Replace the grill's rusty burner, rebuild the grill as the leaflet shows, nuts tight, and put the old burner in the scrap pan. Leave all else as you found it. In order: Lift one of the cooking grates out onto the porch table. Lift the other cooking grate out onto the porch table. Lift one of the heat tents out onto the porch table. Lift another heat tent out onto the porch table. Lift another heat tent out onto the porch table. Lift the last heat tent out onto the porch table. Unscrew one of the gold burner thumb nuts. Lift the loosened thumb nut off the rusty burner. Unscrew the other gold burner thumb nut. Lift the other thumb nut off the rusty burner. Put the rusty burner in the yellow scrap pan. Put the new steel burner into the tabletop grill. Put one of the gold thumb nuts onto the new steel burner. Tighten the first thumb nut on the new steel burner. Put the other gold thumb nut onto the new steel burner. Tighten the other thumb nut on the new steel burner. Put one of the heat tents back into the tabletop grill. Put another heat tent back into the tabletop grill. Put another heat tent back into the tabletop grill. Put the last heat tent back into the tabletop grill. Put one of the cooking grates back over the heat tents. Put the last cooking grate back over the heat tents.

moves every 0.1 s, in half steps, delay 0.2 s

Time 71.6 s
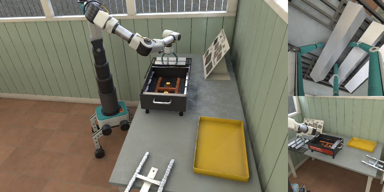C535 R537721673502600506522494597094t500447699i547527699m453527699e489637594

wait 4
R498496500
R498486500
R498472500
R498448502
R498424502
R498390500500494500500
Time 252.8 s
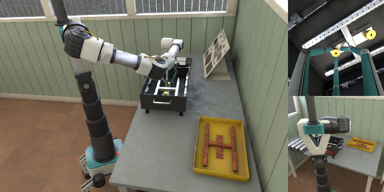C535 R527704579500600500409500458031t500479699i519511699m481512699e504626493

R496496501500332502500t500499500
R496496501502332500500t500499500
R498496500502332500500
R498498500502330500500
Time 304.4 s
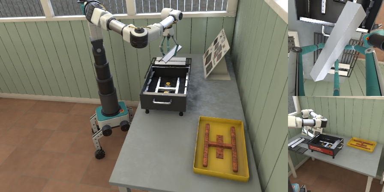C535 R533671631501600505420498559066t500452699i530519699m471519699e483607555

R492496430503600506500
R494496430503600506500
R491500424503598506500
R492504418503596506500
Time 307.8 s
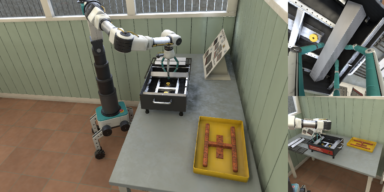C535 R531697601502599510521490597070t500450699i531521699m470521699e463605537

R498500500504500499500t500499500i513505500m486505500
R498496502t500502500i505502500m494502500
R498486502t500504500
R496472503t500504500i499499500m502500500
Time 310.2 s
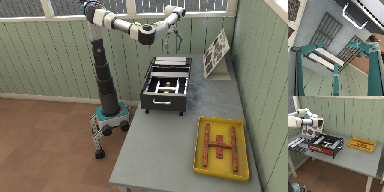C535 R541671654501600506400501503091t500448699i545526699m455526699e495610574

R517522621495364495500
R516544613495366495500
R512582591495380497500
R508614568498398498500
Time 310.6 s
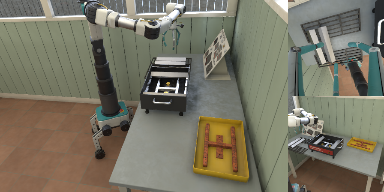C535 R544672672500600503423502437091t500448699i545526699m455526699e503608592

R505636538498430498500
R501638518500458498500
R499618506
R496592503
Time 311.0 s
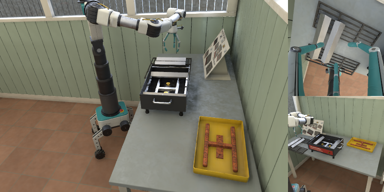C535 R546687685499600500470500405091t500448699i545526699m455526699e505613605

R496558503
hold
hold
hold
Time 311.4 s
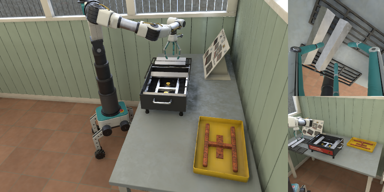C535 R546704685500600500478500402091t500448699i545526699m455526699e503619608

hold
hold
R483508505
R467522508
R459544509
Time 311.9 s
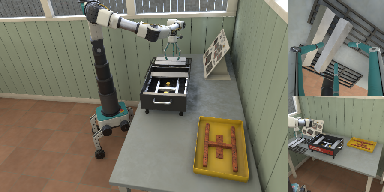C535 R546706685500600500478500402091t500448699i545526699m455526699e503620608

R463558509
R475564507
R485560505
R492548503
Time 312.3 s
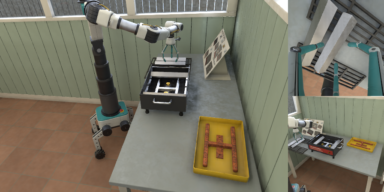C535 R542711686500600500478500402091t500448699i545526699m455526699e501623608

R494538501
hold
R498512500
hold
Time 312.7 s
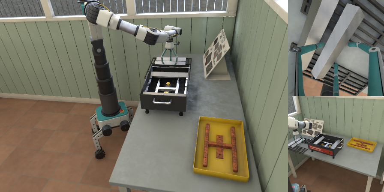C535 R540720687500600500478500402091t500448699i545526699m455526699e500627609

Rt500503500i497499500m502498500
Rt500509500i492496500m507495500
Rt500512500i489494500m511494500
Rt500501500i499499500m502499500
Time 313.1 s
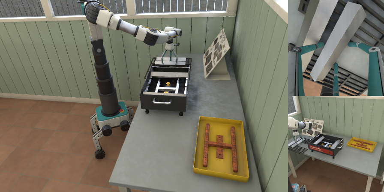C535 R540721687500600500478500402091t500448699i545526699m455526699e499627610

Rt500506499i494495499m506495499
Rt500513498i487490498m513490498
Rt500517497i483487497m517488497
Rt500522497i483485497m517486497
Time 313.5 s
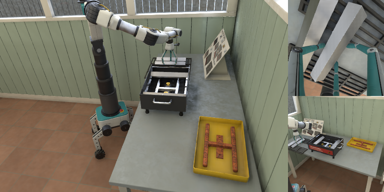C535 R540721687500600500478501402078t500453699i538523699m462523699e499627610

Rt500523497i487485497m512485497
Rt500521497i490484497m509484497
Ri491483497m508484497
Ri492483497m507483497
hold
Ri493483497m506483497
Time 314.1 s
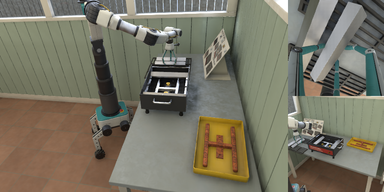C535 R540721687500600500478500402066t500454699i530521699m470521699e499627610

hold
Ri494482497m505483498
hold
R496494501i495482497m504483498
R496480501
R496462501
R498430502
R498400500
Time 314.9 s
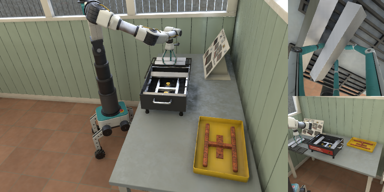C535 R540720687500600500478500402067t500452699i530520699m469519699e499627610

R498362502
R498336498
R496320491
R494320479
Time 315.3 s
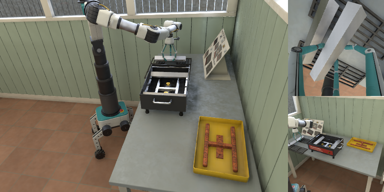C535 R540705687501600501478501402067t500452699i530520699m469519699e502622607

R489342447
R485370413
R478414374
R472450344
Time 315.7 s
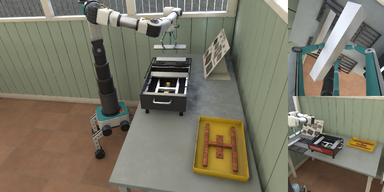C535 R540679683501600501478501402067t500452699i530519698m469519699e505610601

R471476326
R469488317
R469494315
R467496315
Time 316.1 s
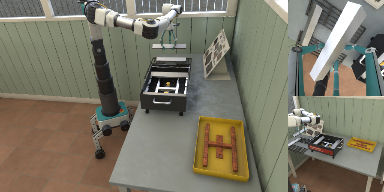C535 R536671659501600501478501402067t500452699i530519698m469519699e500605581

R467496317
R467496315
R467496315
R469496315
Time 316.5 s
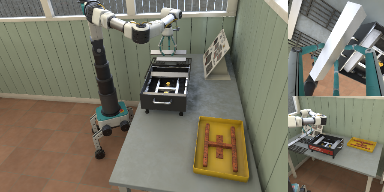C535 R532671630501600501478501402067t500452699i530519698m469519699e486602557

R469494315
R469496315
R469494317
R469496317
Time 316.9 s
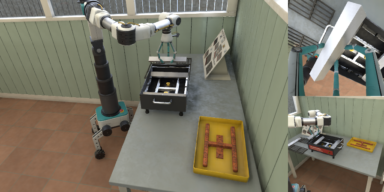C535 R528671601501600501478501402067t500452699i530519698m469519699e468595539

R469496317
R470500318
R471512337
R476526364
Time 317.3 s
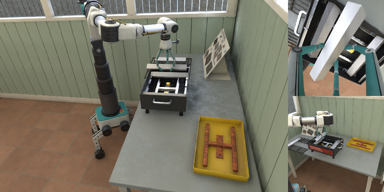C535 R523672572500600501478501402067t500452699i530519698m469519699e449586528

R482542408
R489548447
R494538479
hold
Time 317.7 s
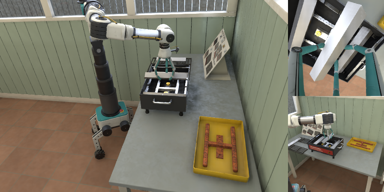C535 R520676552500600501478501402067t500452699i530519698m469519699e438580525

R498506500
hold
hold
hold
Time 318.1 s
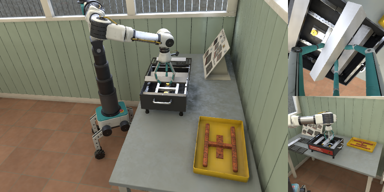C535 R520680550500600500478500402067t500452699i530519698m469519699e438580524

R496512503
R497532505500498500500
R497554505
R497568505
R496564503
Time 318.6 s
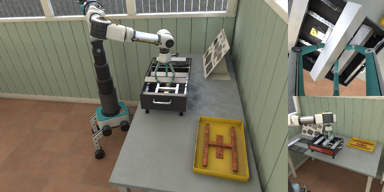C535 R520682550500600500478500402067t500452699i530519698m469519699e439580525

R496554501
R496540503
R496530501
hold
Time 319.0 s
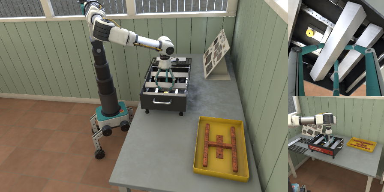C535 R520692550500600500479500402067t500452699i530519698m469519699e442583525

hold
R498500502
hold
hold
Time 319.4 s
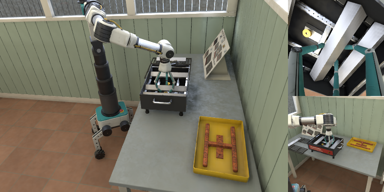C535 R520697550500600500479500402067t500452699i530519698m469519699e443584526

Rt500518498i495491499m505491499
Rt500506500i499496500m501496500
Rt500499500i501500500m499500500
Rt500498500
Ri502500500m498500500
Rt500498500i503501500m497501500
Rt500495500i508503500m492503500
R496498503t500492500i515506500m486506500
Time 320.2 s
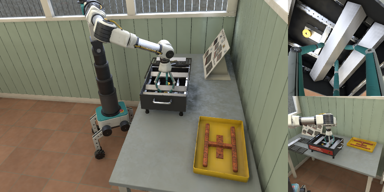C535 R520697550500600500479500402071t500450699i531521699m468521699e443584526

Rt500496500i511504500m490505500
Rt500501500m495502500
Rt500504500
Rt500504500i501500500
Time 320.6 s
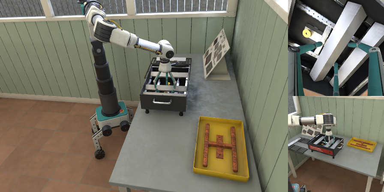C535 R520697550500600500479500402094t500443699i544526699m455526699e443584526

Ri501500500
Ri500500501
Ri500500501
hold
R498494502
R498486502
R498472502
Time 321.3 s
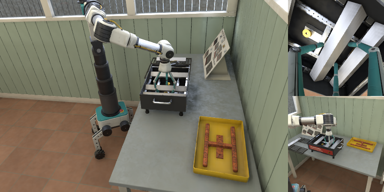C535 R520697550500600500479500402092t500447699i545526700m455526699e443584526

R498450502
R496428503
R496406501
R499392506e474482492
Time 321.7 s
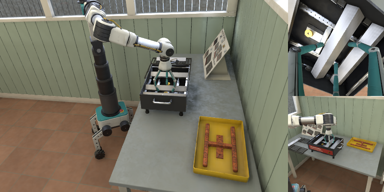C535 R520693550500600500479500402092t500447699i545526700m455526699e442583526

R502398524e483492495
R506412548
R514438589
R522458624
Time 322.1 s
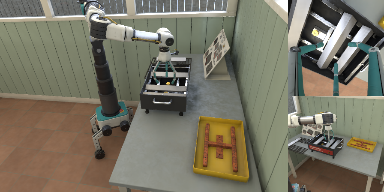C535 R520678552501600500479501402092t500447699i545526700m455526699e438580524

R530476655
R532486669
R533492677
R532496679
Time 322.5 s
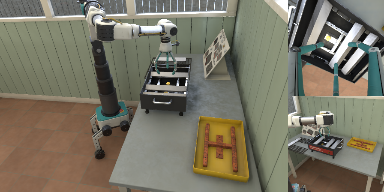C535 R524672570500600500479501402092t500447699i545526700m455526699e445584526

R532496679e616552569
R532498679e616550579
R532496679
R532496679
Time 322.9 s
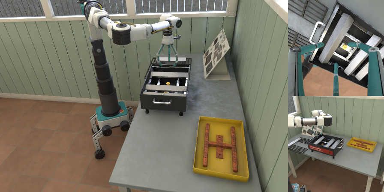C535 R529671597500600500479500402092t500447699i545526700m455526699e462593535

R532496679
R532498679
R532496679
R532498679
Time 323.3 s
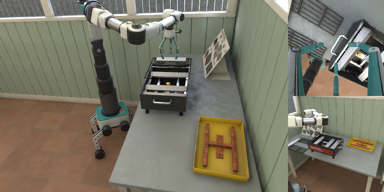C535 R535671625500600500479500402092t500447699i545526700m455526699e481600550

R532496679
R532496679500502498500
R530496680
R532496679
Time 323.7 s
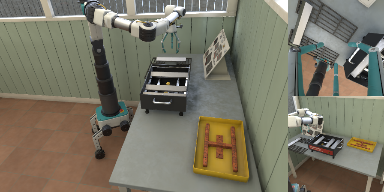C535 R540671652499600500479500402092t500447699i545526700m455526699e496605572

R530498680
R532502677
R527520666
R524544648
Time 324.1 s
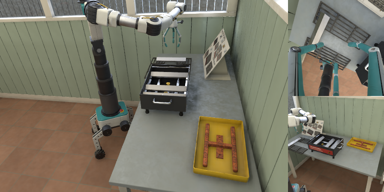C535 R546671679499600500478500402092t500447699i545526700m455526699e505606597

R518582613
R512616577
R506638544
R502642520
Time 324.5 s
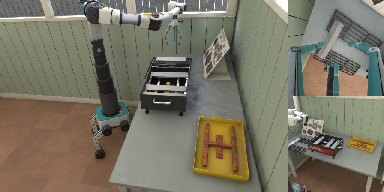C535 R550679702499600500478499402092t500447699i545526700m455526699e507607622

R499622506
R498594500
R498556500
R496530501
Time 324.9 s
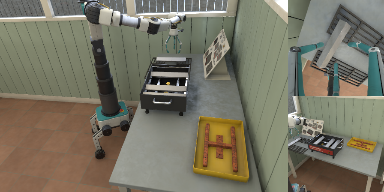C535 R551698705500600500478500402092t500447699i545526700m455526699e504615630

hold
hold
hold
hold
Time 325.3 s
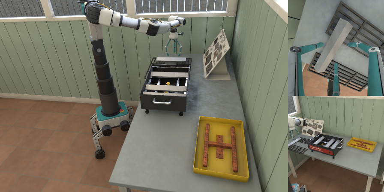C535 R551705705500600500478500402092t500447699i545526700m455526699e503618631

R483508505
R469522508
R461544509
R467558508
R477562506
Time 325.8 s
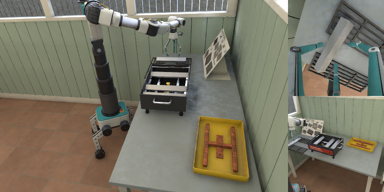C535 R549707706500600500478500402092t500447699i545526700m455526699e502619630

R487560504
R492548501
R496538501
R496524501
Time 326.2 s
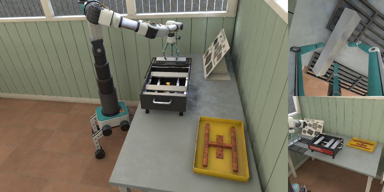C535 R545716707500600500478500402092t500447699i545526700m455526699e500624631

hold
hold
R498498500t500503500i498499500m503498500
Rt500509500i493496500m508496500
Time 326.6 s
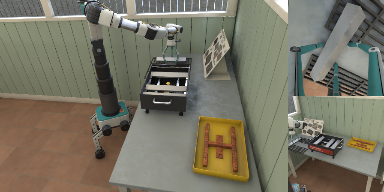C535 R545721707500600500478500402091t500447699i545526700m455526699e499626633

Rt500512500i490494500m511494500
Rt500501500i498499500m502499500
Rt500505499i494495499m505495499
Rt500513498i487490497m513490498
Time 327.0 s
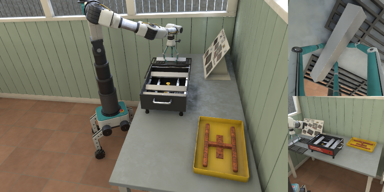C535 R545721707500600500478500402078t500454700i539524700m462523699e499626633

Rt500517498i483488497m517488497
Rt500517497i487489497m514488497
Rt500524496i488486497m513485497
Rt500522497i490485497m510485497
